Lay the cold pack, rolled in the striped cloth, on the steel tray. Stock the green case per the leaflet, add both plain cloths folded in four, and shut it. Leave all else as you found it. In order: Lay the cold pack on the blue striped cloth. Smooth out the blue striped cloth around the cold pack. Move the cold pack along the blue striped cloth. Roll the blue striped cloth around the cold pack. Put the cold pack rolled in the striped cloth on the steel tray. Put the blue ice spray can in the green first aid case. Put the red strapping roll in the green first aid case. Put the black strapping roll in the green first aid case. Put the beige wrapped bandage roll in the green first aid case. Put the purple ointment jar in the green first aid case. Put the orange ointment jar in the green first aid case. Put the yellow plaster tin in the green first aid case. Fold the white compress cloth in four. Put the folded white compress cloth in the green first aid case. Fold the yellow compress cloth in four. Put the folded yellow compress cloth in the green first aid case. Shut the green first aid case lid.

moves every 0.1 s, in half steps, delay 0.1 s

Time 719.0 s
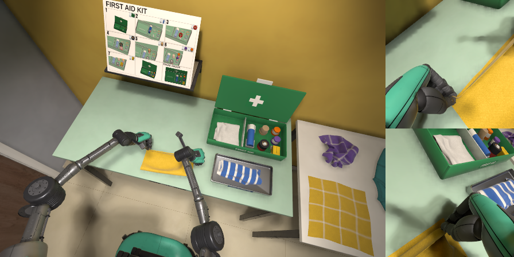C560 R513746344480598504592517535000t520545624i516554626m505540622r487547622l472549609e523694250 L452746357512596476451484414000t513456624i519448626m503451626r487453622l473451609e381678284

hold
hold
Rt498520491i503483494m500502501r500502500l500502500 Lt504479491i500515494m502505497r500498500l499498500
Rt496504497i504495498m499510503r500507500l498508501 Lt503495497i501502498m501495499r500493500l498490501
Rt495486500i503512500m499520503r500517500l499518501 Lt502514501i502489500m501487500r500484501l498482501
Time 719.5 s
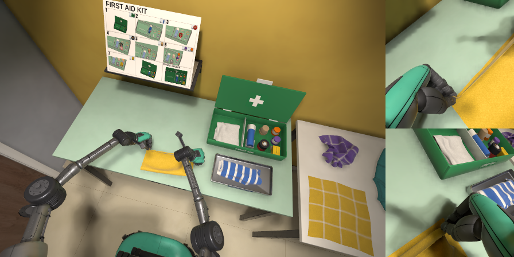C560 R513746344480598504592517535000t521544624i518554626m505541622r487548622l472550609e523694250 L452746357512596476451484414000t513456624i519448626m504451626r487452622l472450609e382678284

Rt493480500i501515500m499528504r500519501l500519500 Lt501521501i502484500m500483500r500483500l500482500
Rt494480500i501517499m500522501r501512500l501512499 Lt501522501i501484500m500486499r501488500
Rt498488500m500511500r500509499l501507499 Lt500512500i500490499m500490500r500492499l501493499
Rt500497500i501503499l501504500 Lt500503500i500497499r500494500l501496499
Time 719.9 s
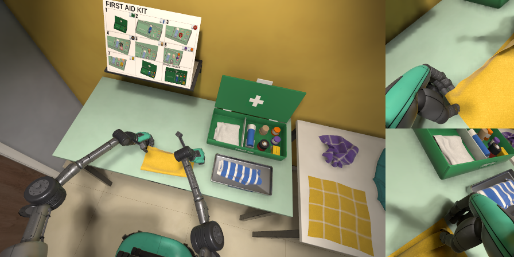C560 R513746344480598504592517535032t515523624i521570626m504570625r488567622l472570609e523694250 L452746357512596476451484414031t515477624i521430626m504432625r488434622l472430610e382678284

hold
Rr500501500
Lr500499500
L500498500
R500498500
L501498502
L501498502
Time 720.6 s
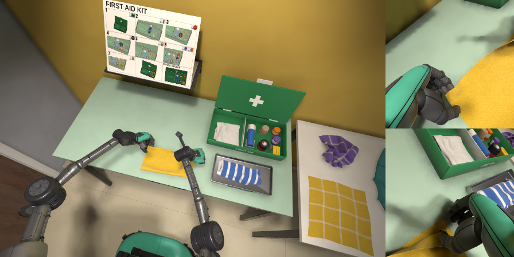C560 R513746344480598504592517535031t515524624i521570625m504570625r487570621l472573609e523694250 L452746357512596476451484414031t515477625i521430625m504430625r487430622l472428609e382678284

R500498500
R500496500 L500498500
L501498502
hold
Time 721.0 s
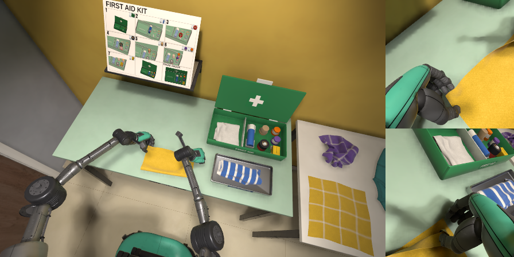C560 R513745344480598504592517535031t515524624i521570625m504570625r487570621l472573609e523694250 L452746358512596476451484414031t515477625i521430625m504430625r487430622l472428609e382678284

hold
hold
R502494499 L500494500502500499500
R503488501503500501500 L499486498504500499500
R506480504506502500500 L499474498506498500500
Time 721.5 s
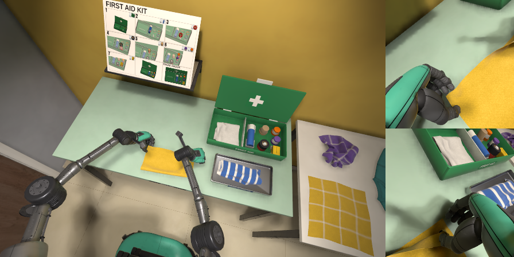C560 R513744345480598505592517535031t515524624i521570625m504570625r487570621l472573609e523694250 L452744358512597477451486414031t515477625i521430625m504430625r487430622l472428609e381677284

R509474503508502499500 L499466498508498499500
R511468501510498497500 L501466496510502499500
R510468499511496494500 L501468496512504498500
R509468495512492492500 L504470492513504500500e478484497
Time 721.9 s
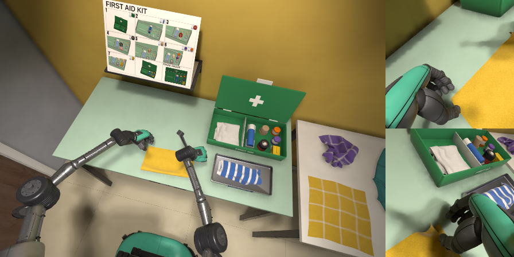C560 R515738345482598512592512537031t515524624i521570625m504570625r487570621l472573609e527695248 L452738357513598484450492414031t515477625i521430625m504430625r487430622l472428609e376675283

R510468492512490492500 L505472490513506502500e478484497
R511470490514488491500e537508479 L508476487513508502500e480488496
R513470487513488489500 L511478484513508502500
R511468484513488489500 L513478481516508503500
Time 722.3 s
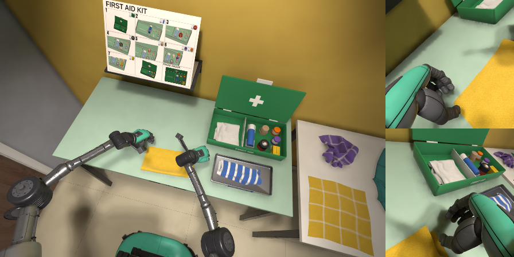C560 R518731344488597520589502545031t515524624i521570625m504570625r487570621l472573609e534697244 L453732355511599494446500416031t515477625i521430625m504430625r487430622l472428609e372672282

R511470482511488490500 L513484477513508502500
R508476487510492492500 L511488482509506501500
R505486490505496496500 L507494489506504500500
R503494495502498499500
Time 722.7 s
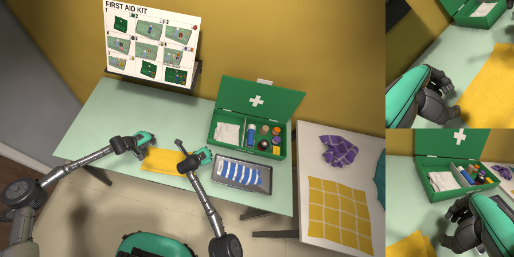C560 R520726341492596526586493550031t515524624i521570625m504570625r487570621l472573609e540699240 L456730352510600501442507419031t515477625i521430625m504430625r487430622l472428609e369672281

hold
hold
hold
R503496495501496497500t500494500i500506500m500506500r500506500l500506500 L505498496501502502500t500505500i500495500m500495500r500494500l500494500
R504492488502494493500t500489500i500512500m500511500r500511500l500509500 L509498495501504502500t500511500i500489500m500489500r500489500l500490500
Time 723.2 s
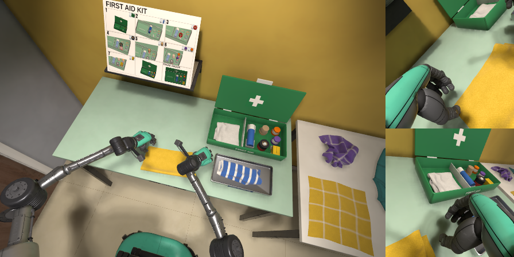C560 R520726341492596527586493551031t515524624i521570625m504570625r487570621l472573609e540699240 L456730352510600501442507419031t515477625i521430625m504430625r487430622l472428609e369672281

R508486474504488486500l500509500 L516498492501508502500t500516500i500484500m500485500r500485500l500484500
R509482463505484484500t500493500i500506500r500506500l500506500 L523500488501512502500t500518500i500483500m500483500r500483500l501487500
R510484459506482481500 L525500487501514504500t500518500i500484500m500482500r500484500l501487497
R508486460506480481500 L523500488499514504500t500515500i500484500m500482500r500485499l500489495
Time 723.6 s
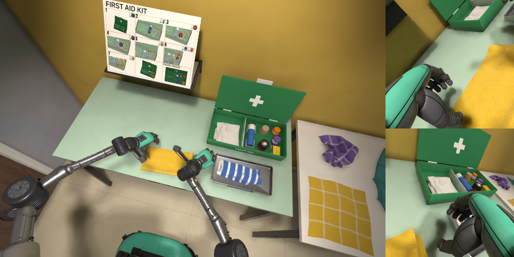C560 R522723335499596530580483558053t515513624i521581625m504581625r487581621l472583610e547700233 L460730350508600501437506423068t515495625i521412625m504412626r487411622l472410609e372672282

R501490460506480479500 L524500490499514504500t500515498i500488500m500485500r500488500l500489495
R500492460504480480500e537494467 L524500490501514502500
R498494461505482482500e536492467 L522500489501514502500i500496499r500494500
R496494461506482481500e533492466 L522500489501514504500r500496500l499497498
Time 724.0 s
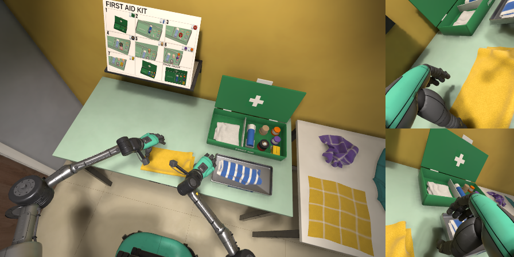C560 R523721328508594534568471567054t515512624i521581625m504581625r487582621l472584610e553699227 L464730348505600501430504429096t515510624i521397625m504395626r487397622l473398604e375672284

R494496462506480481500 L522500491501512504500
R494498462505480482500 L522502489501512504500
R491500461505482482500 L520502489501514504500l500501501
R491500461506482481500 L518502492501514502500
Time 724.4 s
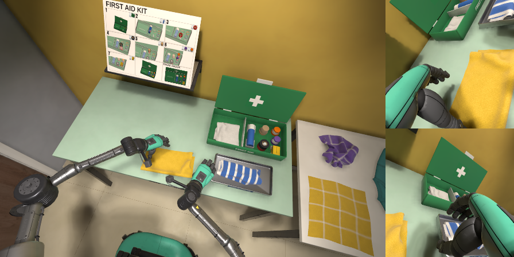C560 R522720320515591539553459574054t515512624i521581625m504581625r487582621l472584610e560698220 L469730346503600501423503436096t515512623i521395624m504394626r487393622l472396602e378672285

R491502461509482482500 L518502492499514503500l501501501
R489502461511482484500 L518502490501512502500l500499499
R484508459517484488500 L518504490501510502500e512496504
R479514456522486491500 L518510490500510500500e511498503
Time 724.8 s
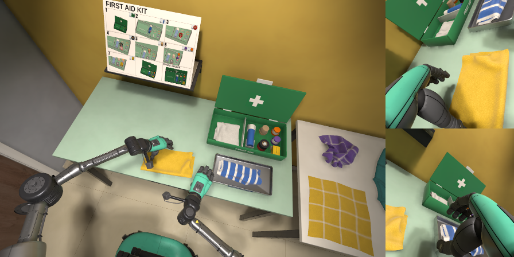C560 R520720311522584549535446577054t515512624i521581625m504581625r487582621l472584610e566696209 L473731344501600501416501445096t515513623i521395624m504394626r487393622l472397603e382672286

R472518454523486493500 L516512491500510500500
R469522456523486494500 L516514491500510500500
R465528459523486494500 L516518491500510500500
R464532461523486493500e496512476 L516518492500510500500
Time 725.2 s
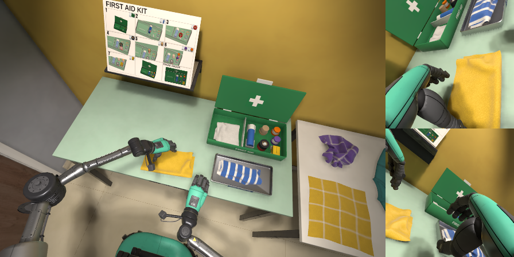C560 R514724302520573565524432569054t515512624i521581625m504581625r487582621l472584610e567697200 L477734342501600501412501452096t515513623i521395624m504394626r487393622l473399604e385674286

R463534464523486493500e492514484 L513518494500510500500
R465532469523486493500e489516485 L511518494500510500500
R467532475523486494500e488518489 L507518496500508500500
R468530481523486494500 L503518497500508500500
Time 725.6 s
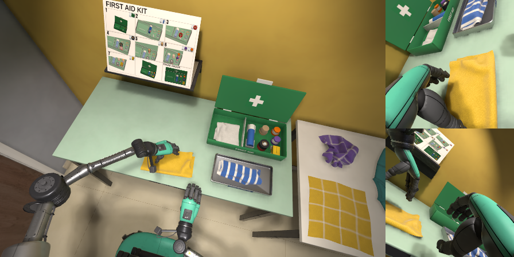C560 R506730295516560578513420558054t515512624i521581625m504581625r487582621l472584610e565701197 L479738340501600501409501458096t515513623i521395624m504394626r487393622l473399604e387676286

R472530486524486496500 L500518500
R475530489523484499500 L500516500
R475532489523482499500 L500518500
R474532492523484499500 L500518500
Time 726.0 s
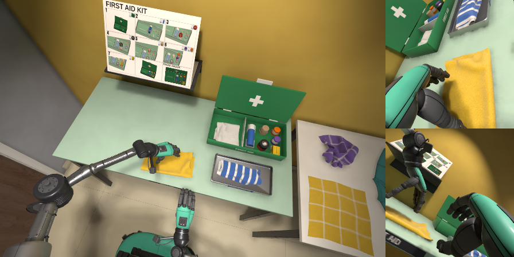C560 R501735293510547588506412546054t515512624i521581625m504581625r487582621l472584610e562704197 L479741340501600501408501461096t515513623i521395624m504394626r487393622l473399604e388677286

R475532494523484499500 L500516500
R475532495521484501500 L500518500
R477534499521484501500 L500518500
R477532501521484499500 L499518498
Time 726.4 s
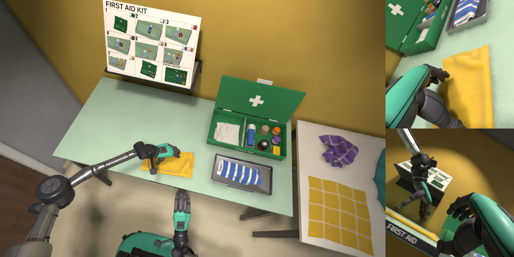C560 R494743291497529596501404529054t515512624i521581625m504581625r487582621l472584610e556709200 L479746340501600501408501461096t515513623i521395624m504394626r487393622l473399604e389680285

R482524502516488499500 L499512498
R488514502510492499500 L500508500
R494508500
hold
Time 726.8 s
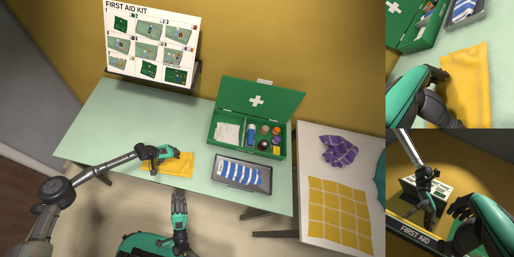C560 R490746292490519598498402519054t515512624i521581625m504581625r487582621l472584610e553712203 L479748340501600501408501461096t515513623i521395624m504394626r487393622l473399604e390681285

hold
hold
L500500500
L500504500
L500506500
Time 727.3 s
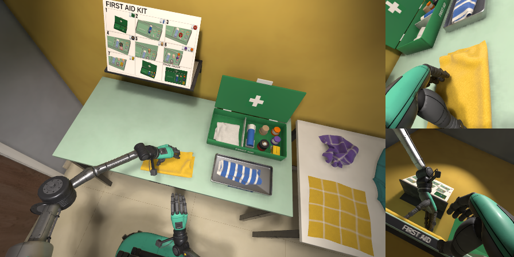C560 R490747291489519598498402519054t515512624i521581625m504581625r487582621l472584610e553712203 L479749340501600501408501461096t515513623i521395624m504394626r487393622l473399604e390681285

L500506500
L500506500
L500506500
L499506498
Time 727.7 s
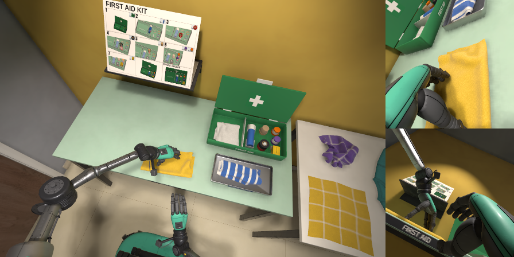C560 R490747291489519598498402519054t515512624i521581625m504581625r487582621l472584610e553712203 L480750340501600501408501461096t515513623i521395624m504394626r487393622l473399604e390681285

L499508498
hold
hold
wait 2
L500508500498498501500
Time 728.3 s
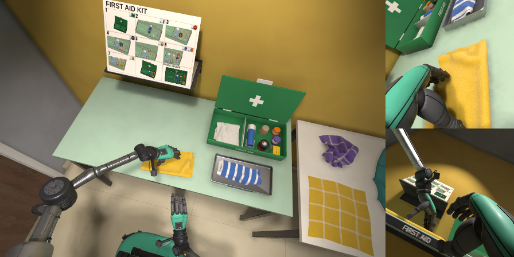C560 R490747291489519598498402519054t515512624i521581625m504581625r487582621l472584610e553712203 L480750340501600501408502461096t515513623i521395624m504394625r487393622l473399604e390682285

L500508500498494501500t501499501
L500508500499488503500m500499500
L499508503499480503500
L499508504498476501500
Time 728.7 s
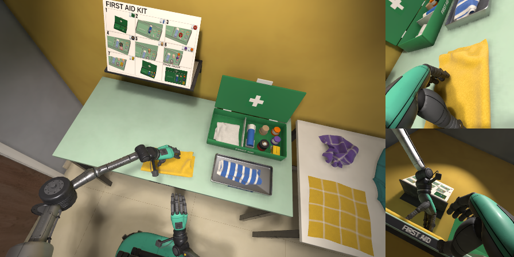C560 R490747291489519598498402519054t515512624i521581625m504581625r487582621l472584610e553712203 L480750341501600501412502453096t514513623i521395624m505392625r487393622l473399604e390681285

L501506504498474501500t502498501m500501500
L501508504500472500500
L501508504500472500500m499502500
L503508501500474500500t502497501
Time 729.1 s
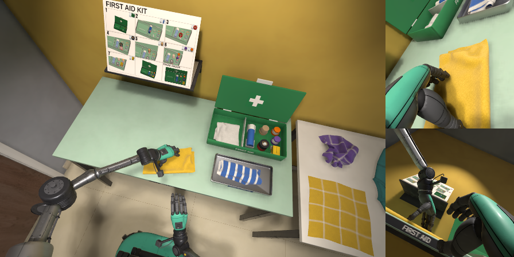C560 R490747291489519598498402519054t515512624i521581625m504581625r487582621l472584610e553712203 L480750342501600501422502437096t514514622i521395624m505393625r487393622l473399604e390681285

L503506501500474500500
L503506501500472500500
L503508501500472500500t503497502
L503508501500472500500m500501501
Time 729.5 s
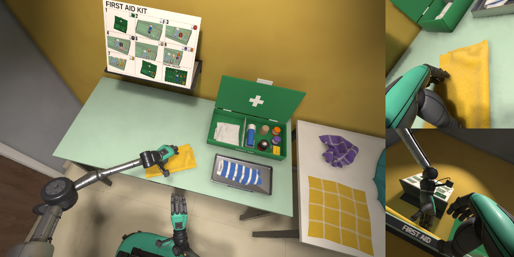C560 R490747291489519598498402519054t515512624i521581625m504581625r487582621l472584610e553712203 L481750342501600501434502425096t514513623i521395624m504394625r487393622l473399604e391682285

L503508501500472500500
L503508501500472500500t503496502
L501508502500472500500m499501501
L502508499500474500500
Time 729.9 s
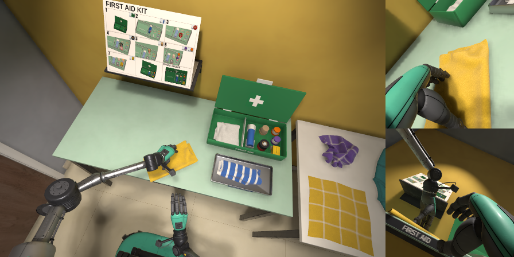C560 R490747291489519598498402519054t515512624i521581625m504581625r487582621l472584610e553712203 L481750343501600502452502412096t515512623i521395624m504394625r487393622l473398604e394684284

L502508499500474500500
L503508501500472500500
L503508501500472500500
L502508499500472500500
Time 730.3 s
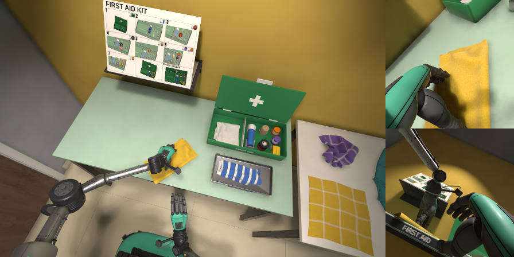C560 R490747291489519598498402519054t515512624i521581625m504581625r487582621l472584610e553712203 L482750343501600502469502405096t515511623i521395624m504393626r487393622l473398604e398686284

L502508499500472500500t502498501
L503508497500472500500m500502500
L503508497500472500500
L501508496500472500500
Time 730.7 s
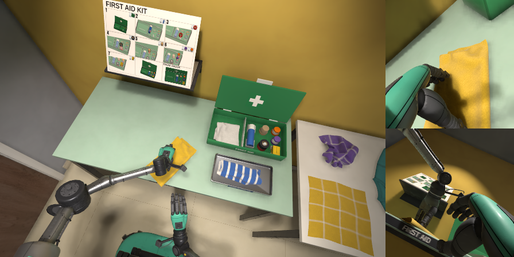C560 R490747291489519598498402519054t515512624i521581625m504581625r487582621l472584610e553712203 L483750343501600502489502401096t515512623i521395624m504394625r487393622l473398604e402687283

L500508494500472500500t502499501
L501508491500474500500
L501506489500474500500
L500506487500472500500
